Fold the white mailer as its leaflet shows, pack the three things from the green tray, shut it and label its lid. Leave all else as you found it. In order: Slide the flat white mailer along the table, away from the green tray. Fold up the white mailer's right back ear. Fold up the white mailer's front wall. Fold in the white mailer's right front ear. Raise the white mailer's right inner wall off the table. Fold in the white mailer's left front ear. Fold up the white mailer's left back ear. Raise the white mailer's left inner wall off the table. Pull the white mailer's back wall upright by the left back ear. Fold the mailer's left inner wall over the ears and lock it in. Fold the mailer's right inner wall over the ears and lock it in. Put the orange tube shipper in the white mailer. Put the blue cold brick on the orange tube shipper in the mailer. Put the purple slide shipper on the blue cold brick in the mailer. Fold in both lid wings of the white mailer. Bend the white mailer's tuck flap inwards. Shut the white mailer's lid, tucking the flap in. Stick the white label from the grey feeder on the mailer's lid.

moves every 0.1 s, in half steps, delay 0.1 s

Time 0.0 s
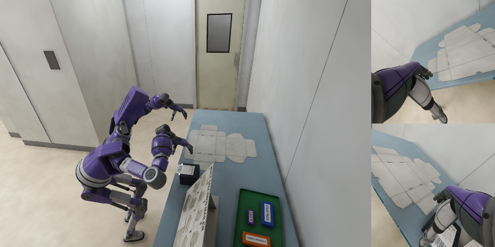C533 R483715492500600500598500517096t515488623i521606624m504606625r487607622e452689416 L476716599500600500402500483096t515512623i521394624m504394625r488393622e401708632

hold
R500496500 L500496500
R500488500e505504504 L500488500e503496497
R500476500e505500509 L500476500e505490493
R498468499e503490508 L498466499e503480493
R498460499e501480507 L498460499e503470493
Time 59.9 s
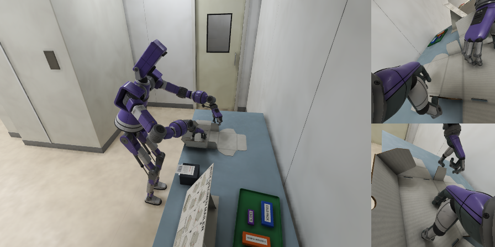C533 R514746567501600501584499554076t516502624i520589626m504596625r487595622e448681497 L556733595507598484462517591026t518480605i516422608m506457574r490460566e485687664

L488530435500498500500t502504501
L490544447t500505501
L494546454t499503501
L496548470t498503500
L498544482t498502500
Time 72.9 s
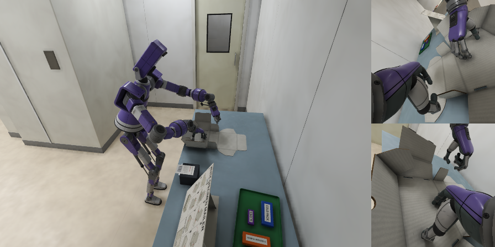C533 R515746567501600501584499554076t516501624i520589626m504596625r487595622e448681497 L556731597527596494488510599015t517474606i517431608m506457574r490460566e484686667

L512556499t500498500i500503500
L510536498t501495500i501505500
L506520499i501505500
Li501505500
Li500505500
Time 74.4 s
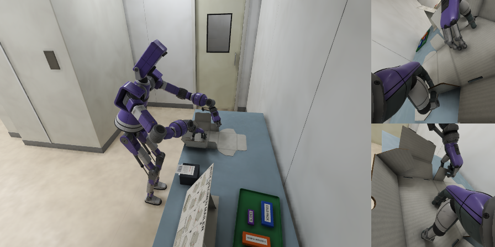C533 R515746567501600501584499554076t516501624i520589626m504596625r487595622e448681497 L558740597527596494488510599000t518467606i520448606m506456573r490460565e484688664

L480484504t501495497i501504498m500500497r500499498e494492530
L473482506t501492496i501507496m500500497r500500497
L466482505m500500497r500500497
L462486506t502491495i502508496m500500497r500500497
L460488505500500502500i501507497
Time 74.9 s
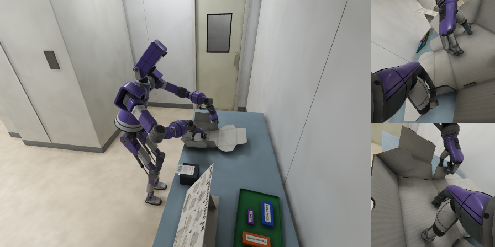C533 R514746567501600501584499554076t516501624i521588626m504596625r487595622e448681497 L551736599528596494488510599000t516466607i520451606m506455572r490460562e481687673

L458492503i501506497m500500497r500500497
L456500503m500500497r500499497
L453508502m500500497
L456514503t503490494m500500497r500499498
L458520503
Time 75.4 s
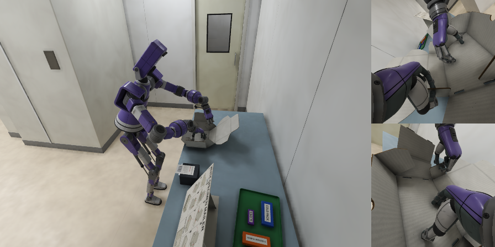C533 R514746567501600501584499554076t516501624i521588626m504596625r487595622e448681497 L540735599528596494488510599000t516465607i521451607m506454567r490458558e476688680

L464524502t503492495m500500498r500499498
L470526502
L476526503m500501498
L482524502
L490520502
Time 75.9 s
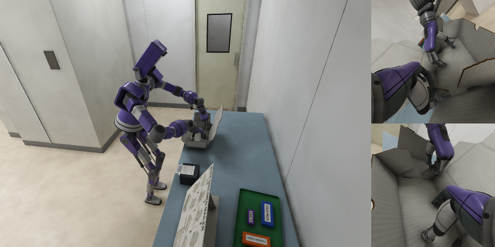C533 R514746567501600501584499554076t515501624i521588626m504596625r487595622e448681497 L532738600528596494488510599000t515465606i521451607m506454562r490457556e472690683

hold
hold
hold
L498514500t506486491i501510492m500502502r500500501
L492516500t507479486i503516486
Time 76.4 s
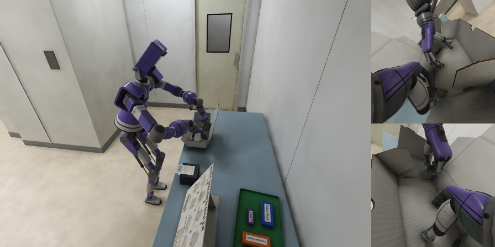C533 R514746567501600501584499554076t515501624i521588626m504596625r487595622e448681497 L531739600528596494488510599000t515465606i521451607m506454561r490457556e471690684

L489516498t507478485i503517485
L488518501t508475483i505519483m500501502
L490518500r500500499
hold
Lm500501502
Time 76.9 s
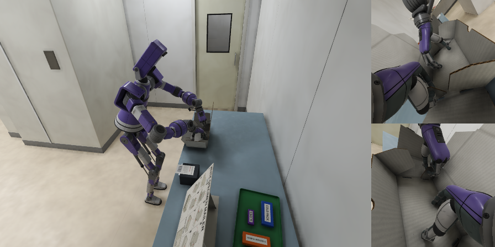C533 R514746567501600501584499554076t515501624i521588626m504596625r487595622e448681497 L529740599528596494488510599000t514464607i520451608m507454561r490457556e470691684

hold
hold
R496490491498494500500t500511501i500496500m500497501r500492500
R498446490498486502500t501523499i499489499m500494500 L500512502
R506412499500480500500t502534496i499480499m500490500 L501514504
R506416499500480500500t502534492i499480497m500487499r500495500
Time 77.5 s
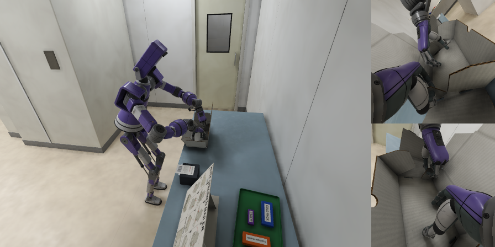C533 R514739566500600500580500559054t516517624i521581626m504592625r487588622e449675494 L529740599528596494488510599000t514464607i520451607m507454561r490457556e470691684

R507448494500482500500t499493501i501500500m500498500r500497500 L499514506
R507478494t498487503i501501500m500497500r500493500
R503498497t498488503i501500501m500493500r500489500
Rm500488500r500488500
R500500500t500501500m500488500r500493500 L501516504
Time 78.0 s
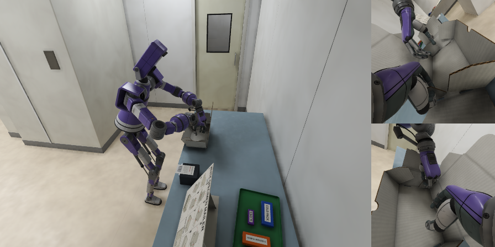C533 R515730565500600500574500567037t515523624i521571625m504580625r487577622e450670492 L529740599528596494488510599000t514464607i520451608m507454561r490457556e470691684

Rt501507499i500496499m500499500r500495500
Rt502521495i499489497m500498499r500497500
R503500497500496500500t500499500i500501500m500496500
R508490482500488500500t500502500i500498500m500495500
R514478468500480500500t499488503i500506502m500497501
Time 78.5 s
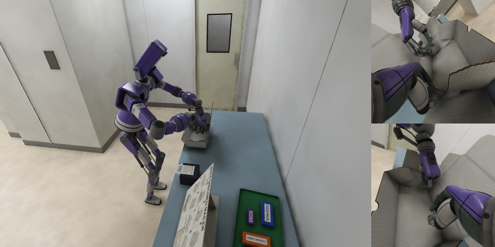C533 R515729565500600500574500568017t516536622i521563624m504572625r487570622e449670492 L529740599528596494488510599000t514464607i520451607m507454561r490457556e470691684

R516472462500476500500
R517472457500472502500 Lt510475482i505519483
R514482450500470502500t500498500
R508490443500468500500
R498502445498466500500
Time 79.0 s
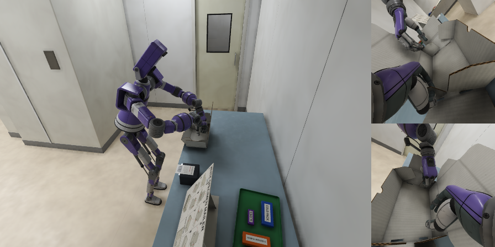C533 R518723555500600500557500582030t515524625i521569626m504569626r487570622e448664489 L529740599528596494488510599000t514464607i520451607m507454561r490457556e470691684

R491512451498466500500t500505500i500495500m500496500r500496500
R489524468500472500500m500494500r500495500
R493538477500478500500t500505500r500495500 L501514506
R498556490500484500500t500505499i500496499m500498499
R500570500t500499500i500499500m500499500r500499500e510526516
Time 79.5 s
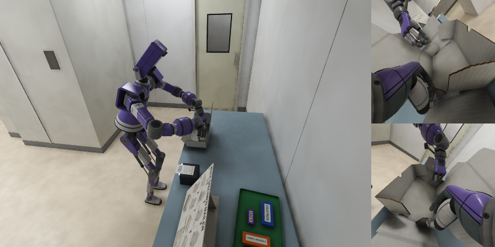C533 R517728543500600500532500595019t515530624i521564626m504564626r487565622e447668489 L529740599528596494488510599000t515464607i520451607m507454561r490457556e470691684

R503570512498500500500t500502499i500498499m500499499r500499500
R506560517498506500500t500498500i500501500m500500501
R505548515500506500500t500501500i500499500m500499500r500497500
R503538512500506500500t501512497i500493498m500496499 L501514504
R501526506500506500500t503525491i500486495m500492497
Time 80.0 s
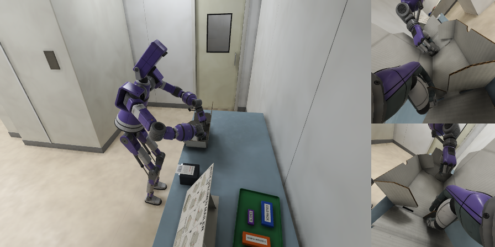C533 R517742546500600500533500595017t515530624i521562625m504563626r487563622e448674493 L529740599528596494488510599000t515464607i520451607m507454561r490457556e470691684

R503516503500506500500t503529487i499483493m500491496
R502510502t502518492i499489496r500495500
R500506502t501509497i500492498m500498500r500494500
Rt500502500i500496500m501500501
Rt500500501i500498500m501501501r500498500
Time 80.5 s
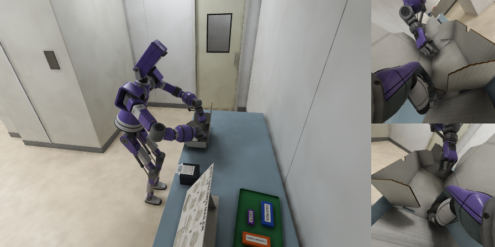C533 R517745547500600500536500593000t516543621i520556623m504557623r487558622e448675494 L529741599528596494489510599000t515465607i520451607m507454560r490457556e470691684

Rt499497501i500501500m500502501r500498499 L503514505
Ri500499500m500500501
Rt500498501r500499500
Rt500498501i500500501r500499500
Rt500498501i500501501
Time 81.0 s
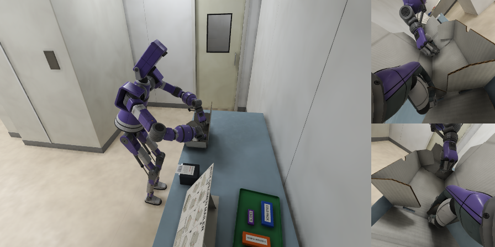C533 R517746547500600500536500593003t515538623i521555624m504558625r487556622e448675494 L529741599528596494489510599000t515465607i520451607m507454560r490457556e470691684

hold
hold
R502504500t501507498i500496498m500497499r500498499
R502510500t502519493i500489496m500494498r501496499
R502516500t504529486i499484493m500491496r501495498 Lt511475482i505519484
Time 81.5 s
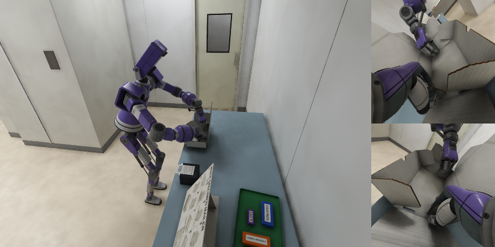C533 R517746547500600500536500593001t516539623i521554624m504556625r487556622e448676494 L529741599528596494489510599000t515465607i520451607m507454560r490457556e470691684

R502518500i499485493r501495498
R500524498t504528486i499484493
R502526498m501493497 L503512503
R499528496 L503514503
R499530496
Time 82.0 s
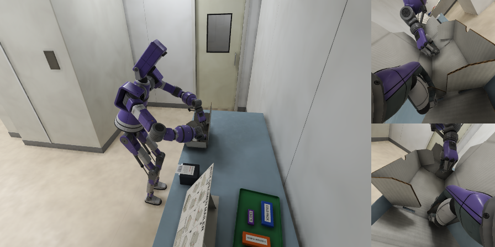C533 R518747547500600501536499593000t516541623i520552624m504554624r488554621e448676495 L529741599528596494489510599000t515465608i520451608m507454560r490457556e470691684

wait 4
R499532496
R499536496
hold
R499534496
R499532496
R499530496
hold
hold
R499528496 Lt508481488i503514489m500500502
Lt503494497i501505497m500500501
Lt500501500i500499500
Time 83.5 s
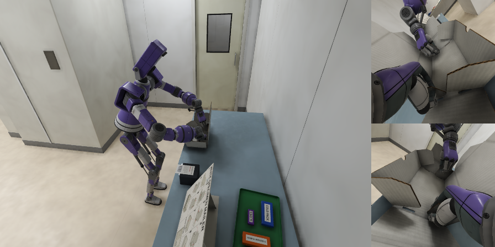C533 R518747547500600501536499593000t516541623i520552624m505554624r488554621e449676495 L529741599528596494489510599000t515465607i520451608m507454560r490457556e470691684

Lt500502500
Li500498501
Lt501502500i500497501
Lt502505500i499491500m500502505r500501503
R499530496 Lt502510500i498486500m499502509r500502506
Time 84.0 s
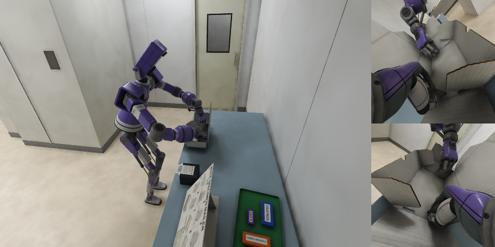C533 R518747547500600501536499593000t516541623i520552624m505554624r488554621e449676495 L528741599527596494488510599003t515469608i519447608m507454560r490458556e470691684

Lt501515498i497483500m499503512r500502508
Lt501514498i498489500m499501514
Lt500506498m500499511r500500503
Lt500498500m500499503r500500503
Lt500494500m500500499r500500504
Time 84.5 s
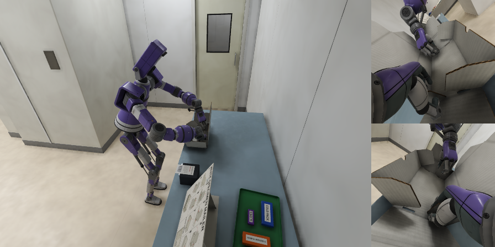C533 R518747547500600501536499593000t516541623i520552624m505554624r488554621e449676495 L528741599528596494488510599024t517483607i517431608m506456577r490460561e470691684

Lt500494500r500500505
hold
Lr500500506
Lt500499500r499500507
Lr499500507
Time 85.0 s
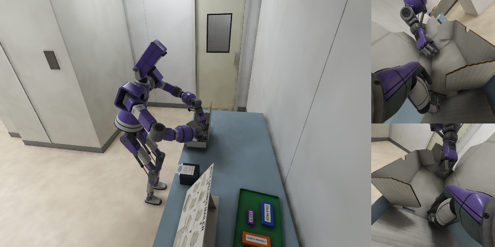C533 R518747547500600501536499593000t516541623i520552624m505554624r488554621e449676495 L528741599528596494488510599017t517476606i517431608m506457575r490460563e470691684

Lt500504500i500496499r500499508
Lt499509501i499491500r500499508
Lt498514509i498486509
hold
hold
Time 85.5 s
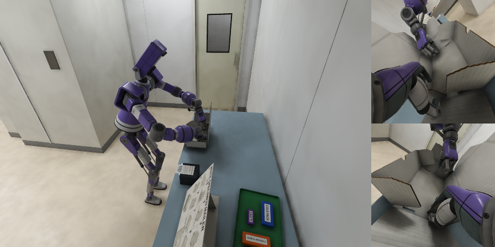C533 R518747547500600501536499593000t516541623i520552624m505554624r488554621e449676495 L528740599528596493488510599034t516487612i515418614m506457575r490460566e470691684

Lt499502502i500499501r500499506
L505508503m500500499
L501474504t501500500
L495440503t501502503i500497504r500499504
L490418502t500506508i500492509r500500498
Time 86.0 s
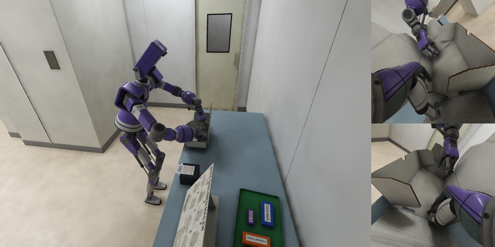C533 R518747547500600501536499593000t516541623i520552624m505554624r488554621e449676495 L527734600527596494488510599041t515491616i515415618m506457574r490459572e471689686

L487426505t499513508i500487508r500500495
L490448508498496502500t497515504i500486502
L490468512497492505500t502514500i501489498
L490478519495486507500t502508499
L489480527494480510500t501504499
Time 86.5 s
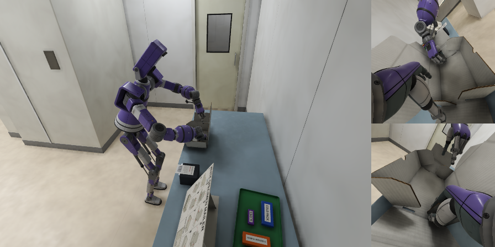C533 R518747547500600501536499593000t516541623i520552624m505554624r488554621e449676495 L523721603525597494482511598070t516511623i515395624m506457574r490459567e470684692

L491482533494474510500i500499500
L494484536492470510500
L494488538490468510500
L495488542490466512500
L495490542492466512500
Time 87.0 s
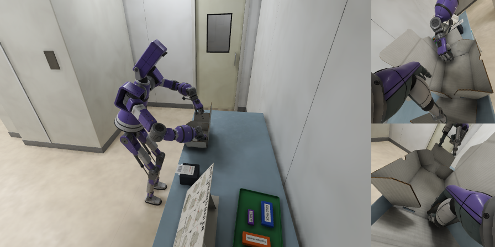C533 R518747547500600501536499593000t516541623i520552624m505554624r488554621e449676495 L520716613518598492455516588072t515512623i515394624m506457574r490459567e463680701

L495492542492464510500
L494496540492464508500
L496496538492466508500
L497498535492466508500
L499500531493468506500
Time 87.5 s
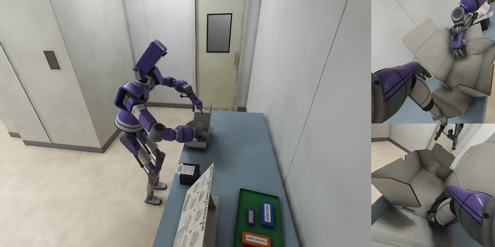C533 R518747547500600501536499593000t516541623i520552624m505554624r488554621e449676495 L518714622514598489431518571072t515512623i515394624m506457574r490459567e456675707

L497502525497470503500
L497504523498472500500
L496506521498472500500
L498508521498472500500
L498510521498472498500
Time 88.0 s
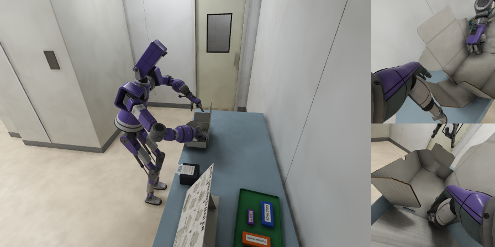C533 R518747547500600501536499593000t516541623i520552624m505554624r488554621e449676495 L516714630516598490414519547072t515512623i515394624m506457574r490459567e450673711

L498512521498472498500
L498514517500470498500e488514501
L499516516499470496500
L499518515501470494500
L499520515501470496500
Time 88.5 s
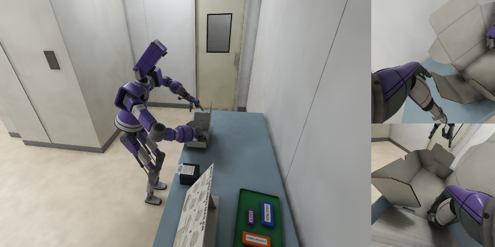C533 R518747547500600501536499593000t516541623i520552624m505554624r488554621e449676495 L515718635522597493405523522072t515512623i515394624m506457574r490459567e446677711

L501524512501470496500
L500522510501472494500
L501514506503482495500
hold
hold
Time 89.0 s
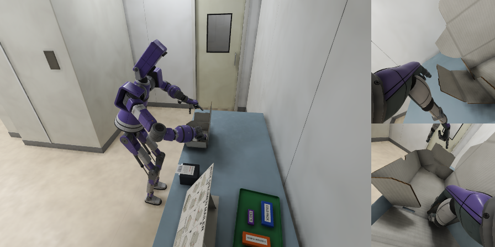C533 R518747547500600501536499593000t516541623i520552624m505554624r488554621e449676495 L514721637527596499404527504072t515512623i515394624m506457574r490459567e443686706

hold
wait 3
L505504497
hold
hold
hold
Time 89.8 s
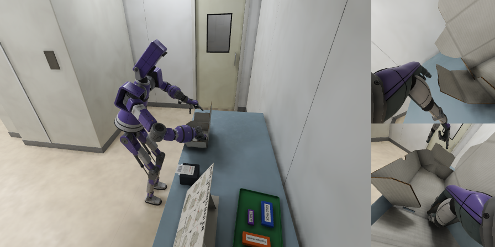C533 R518747547500600501536499593000t516541623i520552624m505554624r488554621e449676495 L515721637526596499404526505072t515512623i515394624m506457574r490459567e443686706

hold
Li501500500m500500506r500501501
Li503500500m499494524r500502515
Li505500500m498470544r498485542
Lm498447542r498452552
Lm499451523r498438535
Lm500468506r500450511
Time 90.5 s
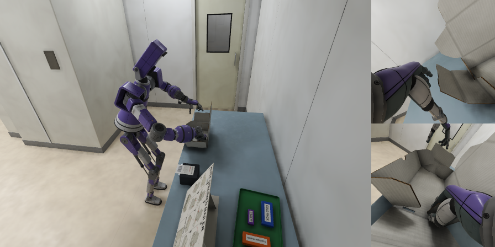C533 R518747547500600501536499593000t516541623i520552624m505554624r488554621e449676495 L515721637526596499404526505095t515512623i520395624m504409625r487418623e443686706

Li501500500m500484500r500479499
Lr500491499
Lr500496499
hold
hold
hold
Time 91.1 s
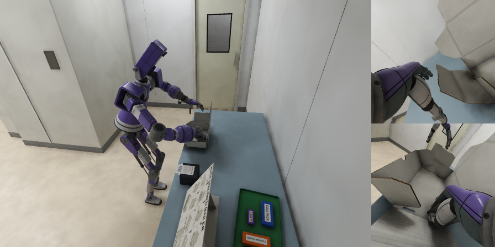C533 R518747547500600501536499593000t516541623i520552624m505554624r488554621e449676495 L515721637526596499404526505096t515512623i521395624m504394625r488393621e443686706

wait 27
L487542499499488496500
L468578495500474492500
L459578480500470490500
L461550463502470489500
L463530432502472491500e476592399
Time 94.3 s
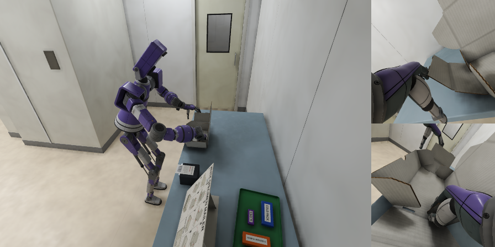C533 R518747547500600501536499593000t516541623i520552624m505554624r488554621e449676495 L508733635532595503406532489096t515512623i521394624m504394625r488393621e436697700

L467516403501474496500e493592373
L481498394500476502500e512578358
L499486400498478509500e525556360
L524484431e536528402
L545490464500500502500
